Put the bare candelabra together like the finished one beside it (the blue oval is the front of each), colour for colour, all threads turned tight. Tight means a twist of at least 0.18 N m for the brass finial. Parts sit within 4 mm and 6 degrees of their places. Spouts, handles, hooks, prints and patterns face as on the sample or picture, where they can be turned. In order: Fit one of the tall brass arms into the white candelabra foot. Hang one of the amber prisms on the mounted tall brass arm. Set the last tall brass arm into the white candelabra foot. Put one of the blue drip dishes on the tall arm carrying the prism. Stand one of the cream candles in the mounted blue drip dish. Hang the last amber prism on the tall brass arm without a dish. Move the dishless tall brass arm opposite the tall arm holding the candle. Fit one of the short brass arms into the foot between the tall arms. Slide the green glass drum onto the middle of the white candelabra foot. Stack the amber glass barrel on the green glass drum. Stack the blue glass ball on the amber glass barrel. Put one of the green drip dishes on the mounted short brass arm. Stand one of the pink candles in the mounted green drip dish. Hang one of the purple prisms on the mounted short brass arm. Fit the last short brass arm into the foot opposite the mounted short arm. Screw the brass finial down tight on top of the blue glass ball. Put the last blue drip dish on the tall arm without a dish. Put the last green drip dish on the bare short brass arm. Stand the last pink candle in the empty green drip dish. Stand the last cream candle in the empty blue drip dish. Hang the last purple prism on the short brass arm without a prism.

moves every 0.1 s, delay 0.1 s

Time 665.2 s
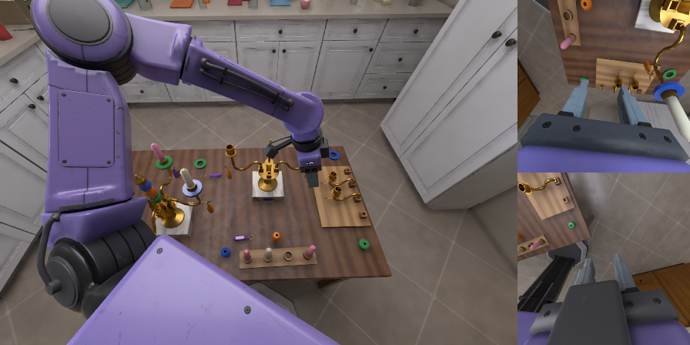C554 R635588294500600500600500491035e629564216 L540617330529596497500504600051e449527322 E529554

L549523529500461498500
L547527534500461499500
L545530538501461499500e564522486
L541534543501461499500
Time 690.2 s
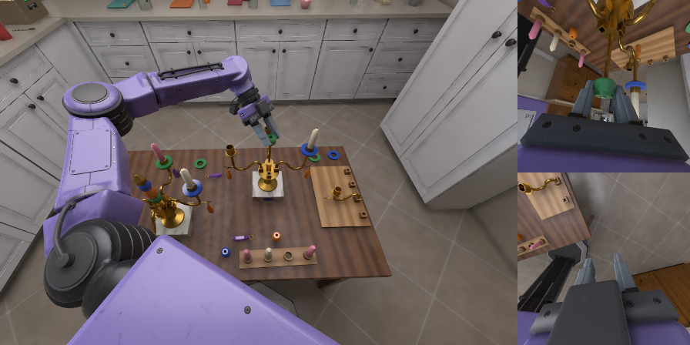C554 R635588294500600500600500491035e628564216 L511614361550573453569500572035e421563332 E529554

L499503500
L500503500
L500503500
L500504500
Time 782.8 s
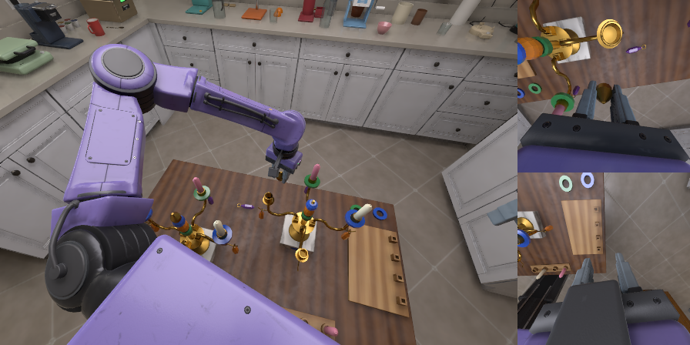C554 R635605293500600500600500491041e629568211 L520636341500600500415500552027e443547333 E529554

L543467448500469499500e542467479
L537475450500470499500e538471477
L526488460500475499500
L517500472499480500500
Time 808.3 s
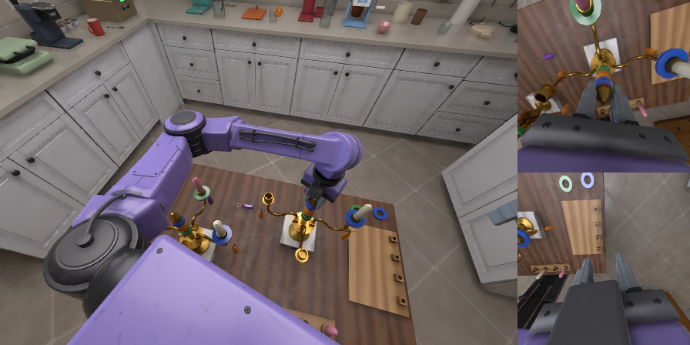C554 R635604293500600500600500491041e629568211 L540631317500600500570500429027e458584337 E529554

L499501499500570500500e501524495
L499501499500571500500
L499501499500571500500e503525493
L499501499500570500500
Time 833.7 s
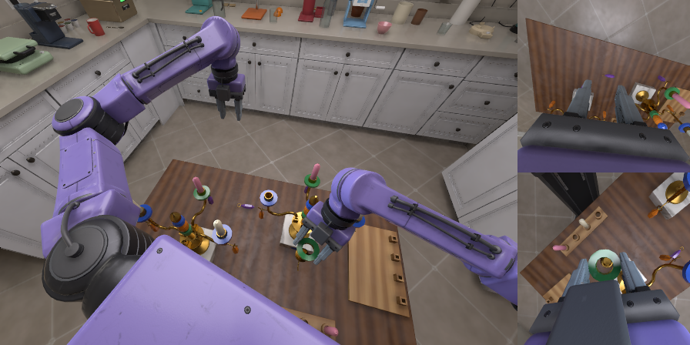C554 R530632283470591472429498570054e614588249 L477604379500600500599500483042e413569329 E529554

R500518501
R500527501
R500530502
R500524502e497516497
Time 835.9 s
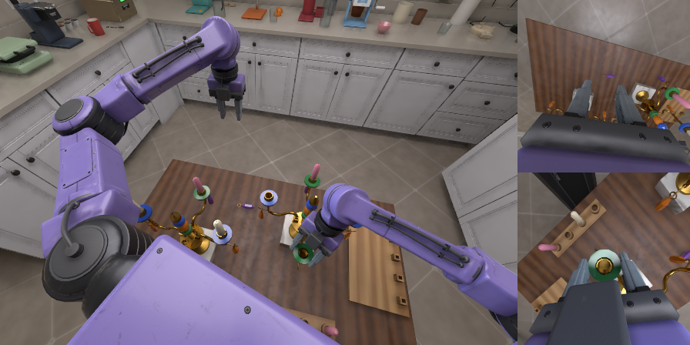C554 R530648284470591472429498570054e613597248 L477604379500600500599500483042e413569329 E529554

R500508500
R500507500
hold
R500502500
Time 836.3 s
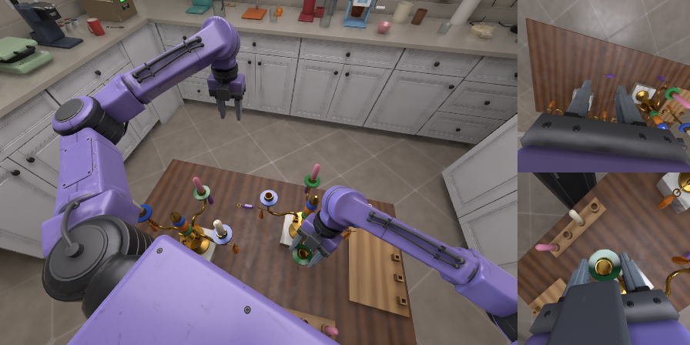C554 R530651284469591472429498570054e612598247 L477604379500600500599500483042e413569329 E529554

hold
hold
R500500500500500500516
R501498501
R505486504e502495500
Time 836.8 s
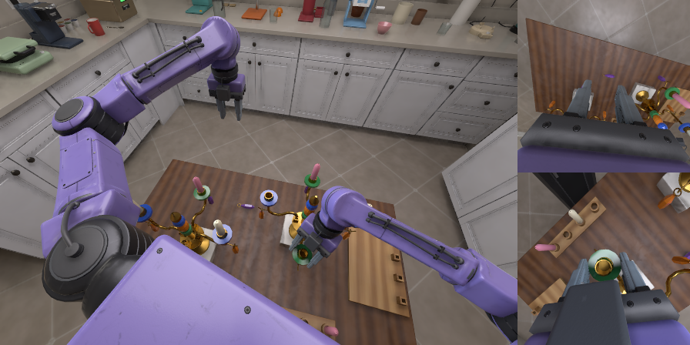C554 R530651285470591472429498570059e612598247 L477604379500600500599500483042e413569329 E529554

R509472508e505487501
R510463509500499501500e505481503
R508463505499498501500e505479504
R498472489497495502500e503485503
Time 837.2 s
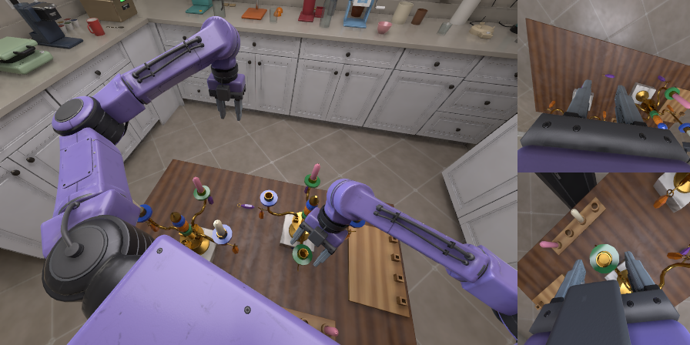C554 R532644286469591472429497570070e613595248 L477604379500600500599500483042e413569329 E529554

R489484470495491504474e502496499
R483501448493486505500e502508493
R485515432490482506500e503517487
R496527423488480507500e506524476
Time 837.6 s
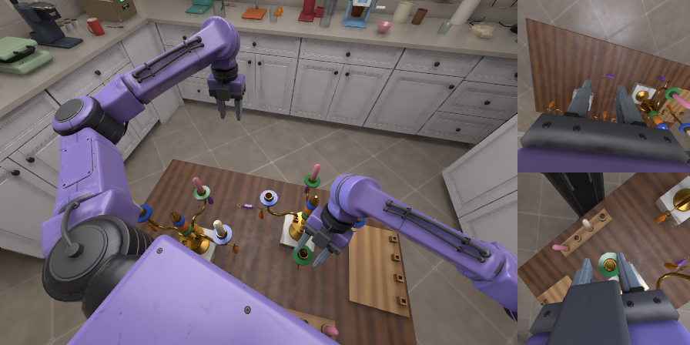C554 R530637279469589465423498563044e615592247 L477604379500600500599500483042e413569329 E529554

R510534423487479507500e510525467
R527539429487480506500e513521458
R540542436488480505500e514515453
R549544447488482504500e513510454
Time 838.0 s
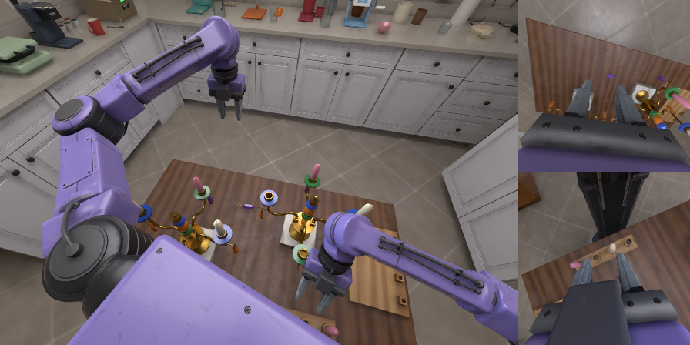C554 R532647254473580447410499544044e618600238 L477604379500600500599500483042e413569329 E529554

R552545459489483503500e510507460
R544542473492487502500e505507472
R532536484494491501500e500508484
R518524492497495500500
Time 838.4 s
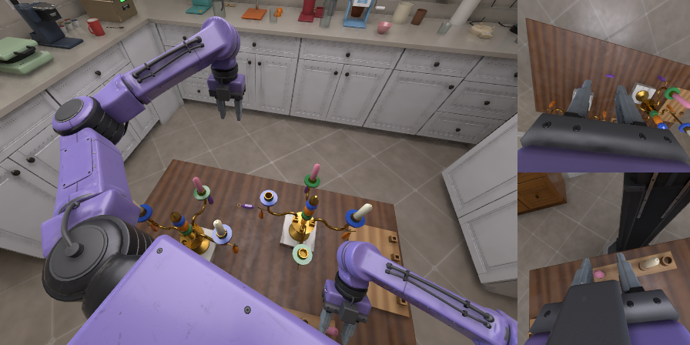C554 R548662239481572433403499526044e621603224 L477604379500600500599500483042e413569329 E529554

hold
R503504499500499499500
R501501500
hold
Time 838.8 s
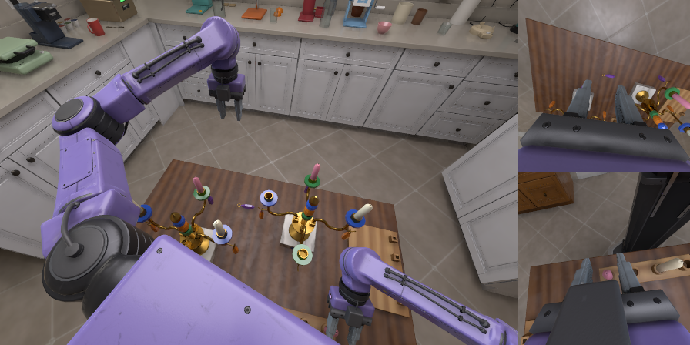C554 R552668237484570430402499522044e621605222 L477604379500600500599500483042e413569329 E529554

hold
R500512502
R500525503
R500536502
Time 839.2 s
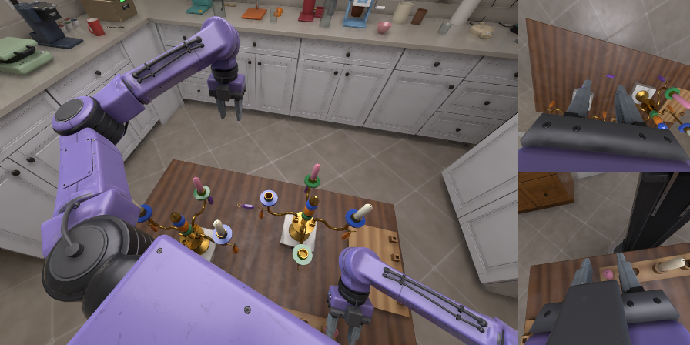C554 R553670237485570430402500521044e621605222 L477604379500600500599500483042e413569329 E529554

R501538501e489520499
R501534500
R500527500
R500517500
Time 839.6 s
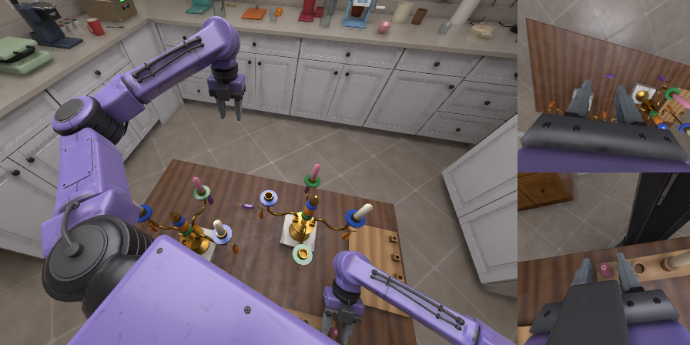C554 R553682237485569430402500521044e617611222 L477604379500600500599500483042e413569329 E529554

hold
hold
hold
hold
R500500500500500500460
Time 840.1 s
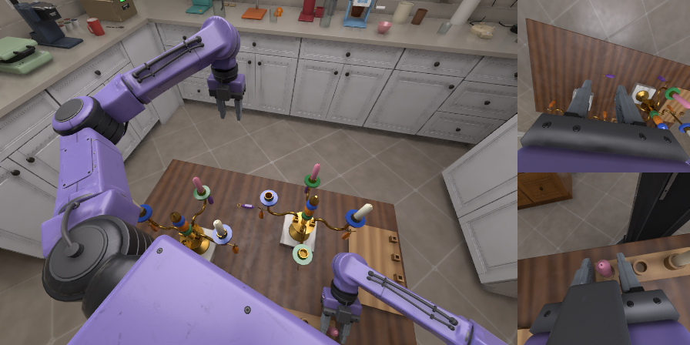C554 R553685238485570430402500521044e616613222 L477604379500600500599500483042e413569329 E529554

R500500500500500500460
R500500500500500500460
R500500500500500500490
R500500500500500500490
R500500500500500500490
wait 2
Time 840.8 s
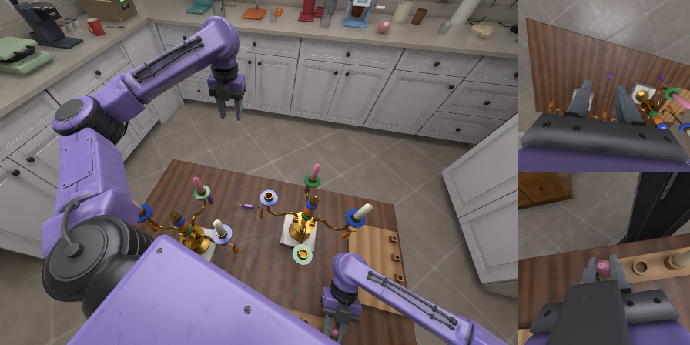C554 R553685238485570430402500521022e616613222 L477604379500600500599500483042e413569329 E529554

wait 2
R500488499
R500475499
R500459500e511481500
R499448501500498500500e512477503
R498436504500497500500e512472509
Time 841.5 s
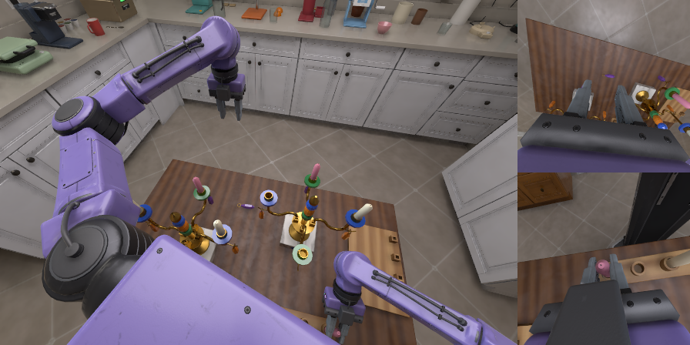C554 R553679237485570430402500521022e618609222 L477604379500600500599500483042e413569329 E529554

R496428507500495500500e511466518
R494424513499493499500e508462529
R490423520499492499500e501459541
R486427528499490499500e493456552
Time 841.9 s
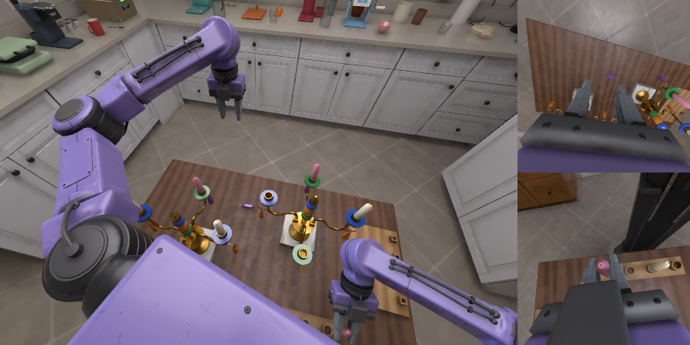C554 R552656240488571431401500517022e622599227 L477604379500600500599500483042e413569329 E529554

R482431536500489500500e485455557
R478438545500487500500e475455562
R474445552500486500500e465456563
R471455558500485500500e454458563
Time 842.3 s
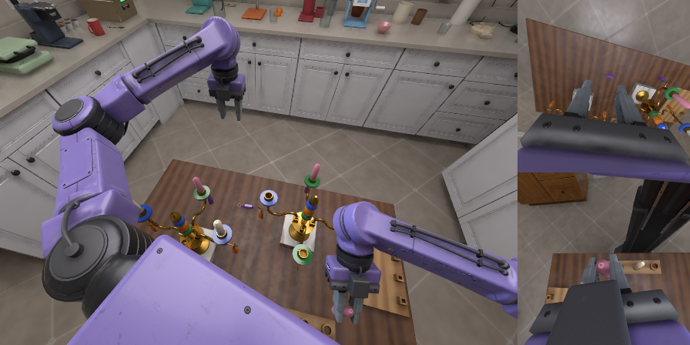C554 R546632251497571430400501505022e618584245 L477604379500600500599500483042e413569329 E529554

R469465562501484500500e447462557
R471481559501484500500e443473550
R474496552502484500500e447480539
R483511536501487500500e459493527
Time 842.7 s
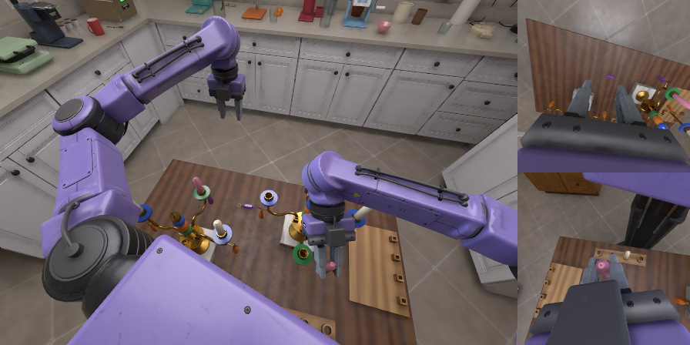C554 R537619271510571431401501486022e602571264 L477604379500600500599500483042e413569329 E529554

R491520522502491500500e474504516
R497518510
R499511504501498500500
R500504501
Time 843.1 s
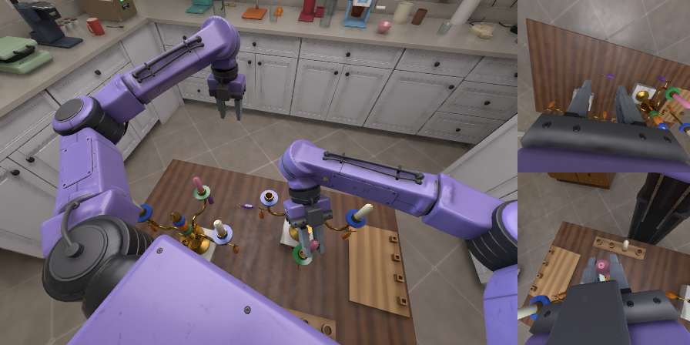C554 R532624280519572433403502475022e591570271 L477604379500600500599500483042e413569329 E529554

hold
hold
hold
R500501500
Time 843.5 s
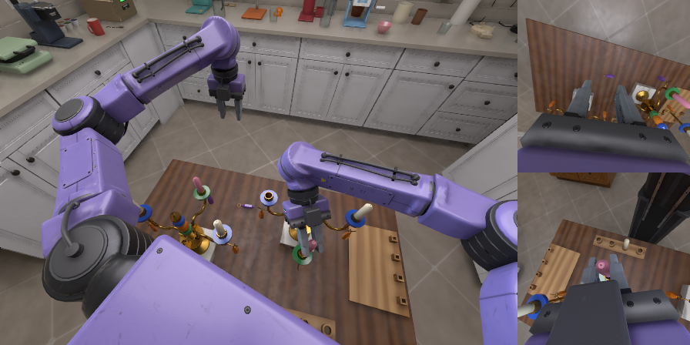C554 R532625281519572434403502474022e591571272 L477604379500600500599500483042e413569329 E529554

R500503500
R500506501500500501500
R501507501
R501507501
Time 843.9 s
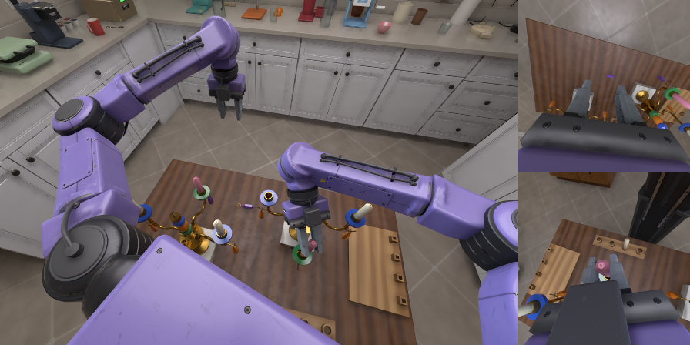C554 R532626281519572434404501474022e590572272 L477604379500600500599500483042e413569329 E529554

R501507500
R500507500
R500507500
R500507500
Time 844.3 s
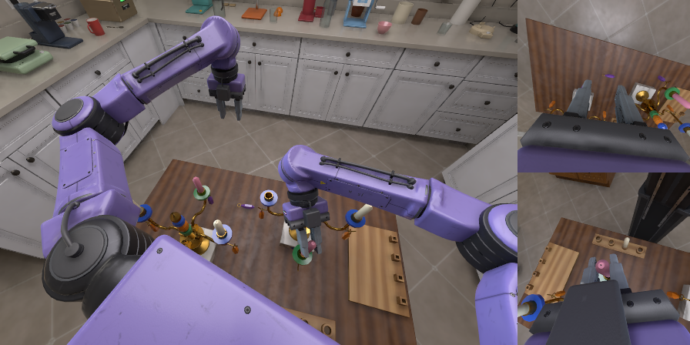C554 R532628281519572433403501474022e591574272 L477604379500600500599500483042e413569329 E529554

R500507500
R500507500
R500507500
R500507500
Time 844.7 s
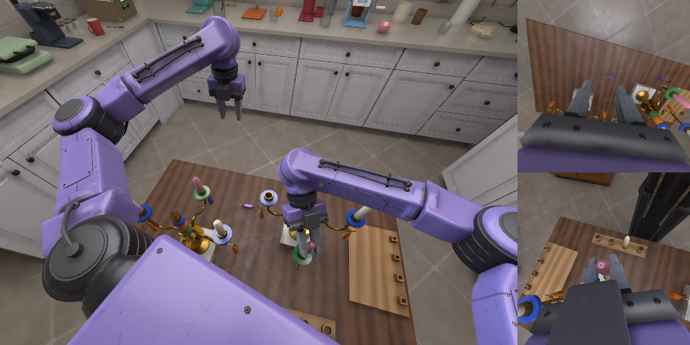C554 R532631281519572433403501474022e590576272 L477604379500600500599500483042e413569329 E529554

R500507500
R500508500
R500508500
R500509500499500500500
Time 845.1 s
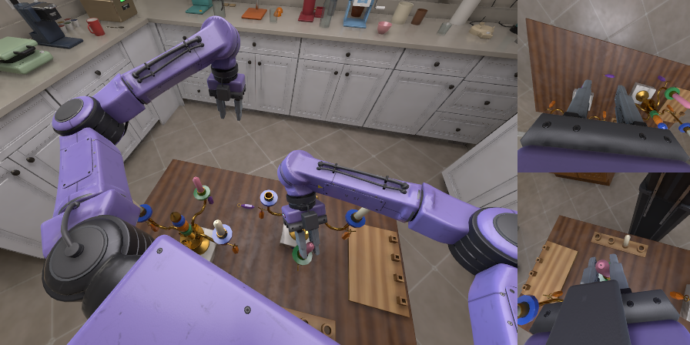C554 R532633282519572434403501474022e590577272 L477604379500600500599500483042e413569329 E529554

R500509500
R500510500
R501510500
R501510499
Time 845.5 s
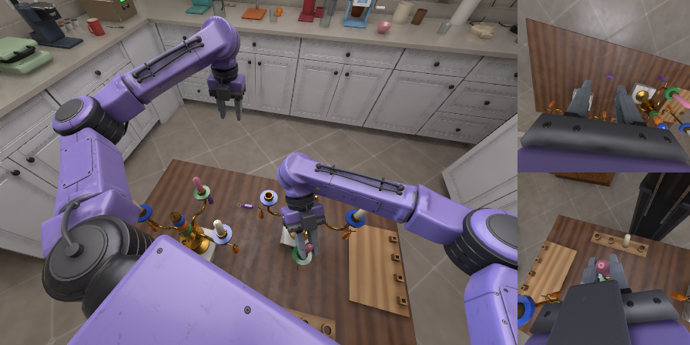C554 R532635282519572433403501474022e589579272 L477604379500600500599500483042e413569329 E529554

R501509499
R500509499
R500509500
R500510500
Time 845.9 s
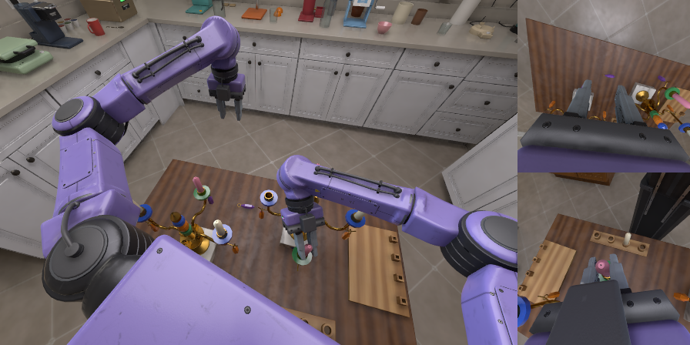C554 R532638282519572433403501474022e589581272 L477604379500600500599500483042e413569329 E529554

R501509500
R500500501500500500500
R501500500
R501500500
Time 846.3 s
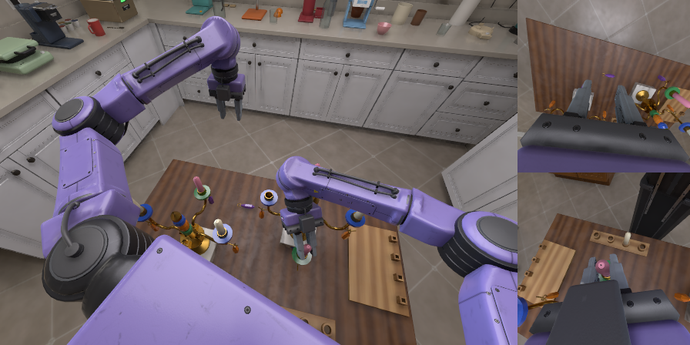C554 R532638283519572433403501474022e589581273 L477604379500600500599500483042e413569330 E529554

hold
hold
hold
R500500500
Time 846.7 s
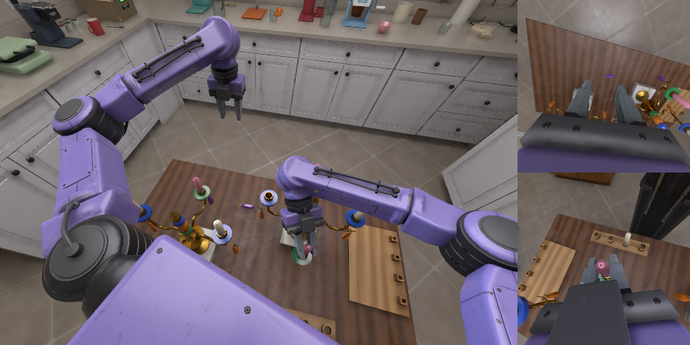C554 R532638282519572433403501474022e589580272 L477604379500600500599500483042e413569329 E529554

hold
hold
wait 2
R500500500
hold
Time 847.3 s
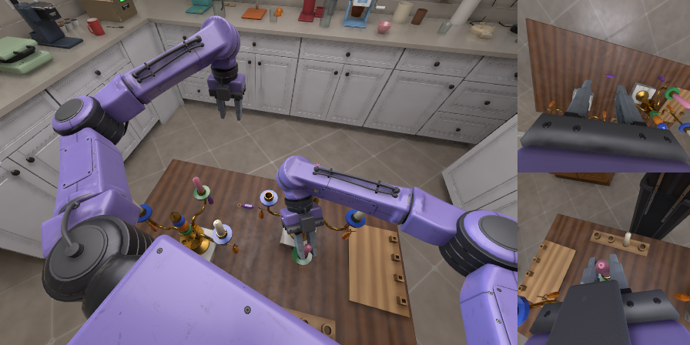C554 R532638282519571433403501474022e589580272 L477604379500600500599500483042e413569329 E529554

hold
hold
R500500500500500500512
hold
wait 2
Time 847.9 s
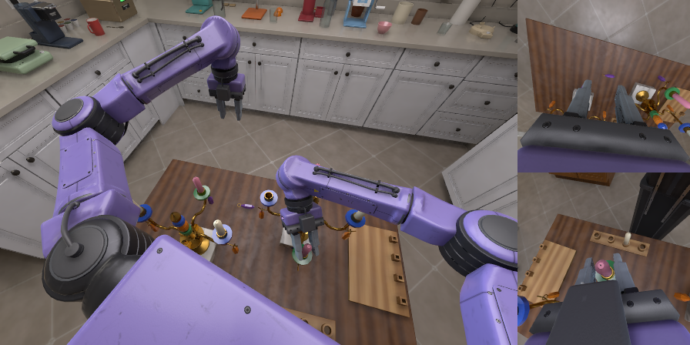C554 R532638282519571433403501474034e589580272 L477604379500600500599500483042e413569329 E529554

R499497503
R498488511501500501500
R496479519
R493471526e481467509 Le500499500
R492467527500501500500
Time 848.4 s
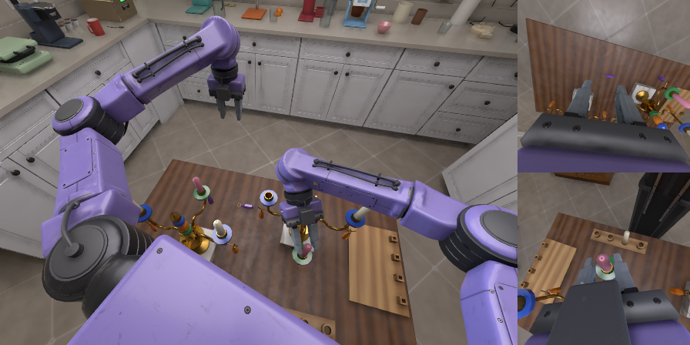C554 R531634286518572433403501474034e587577273 L477604379500600500599500483042e413569329 E529554

R492464522500504500500
R493462510501509500510
R492459494502518501500
R490462477504526501500
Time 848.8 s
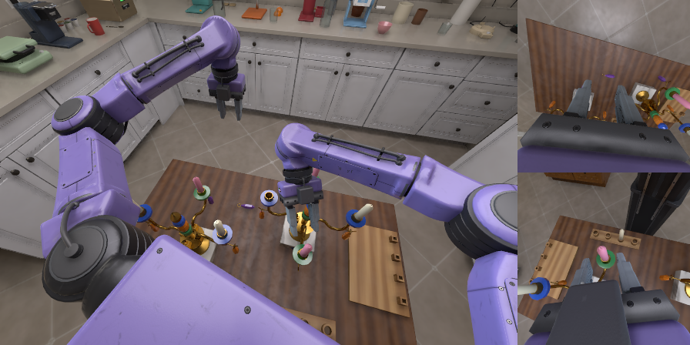C554 R528621292514572433402501480044e582565275 L477604379500600500599500483042e413569329 E529554

R488471461504532501500
R486486449504536500500e556502467
R486503440504537500500e559513461
R486519437504538499500e555520458
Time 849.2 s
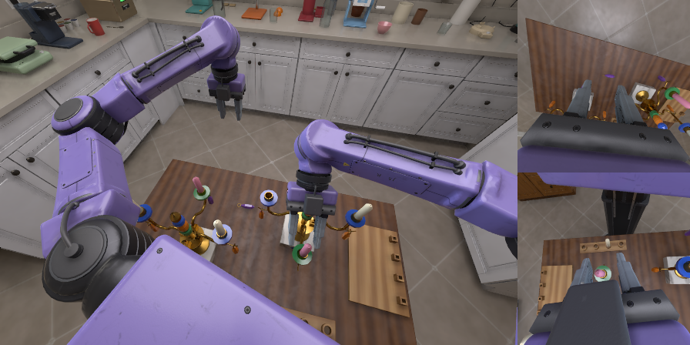C554 R524613280489576436401500517044e595560268 L477604379500600500599500483042e413569329 E529554

R486534437504537499500e550526456
R487547441504535499500
R488558447504532499500
R490566455503529499500e524536466
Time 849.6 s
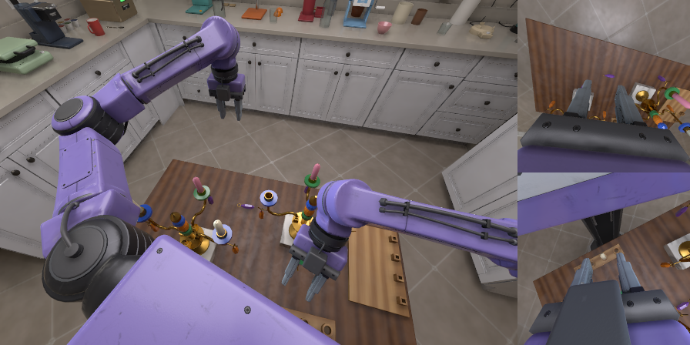C554 R520625259466580450417500556044e612568254 L477604379500600500599500483042e413569329 E529554

R491572465502525499500e516542473
R493574474502521499500e509545478
R495574482502517499500e503543483
R497569488502513499500e499539487
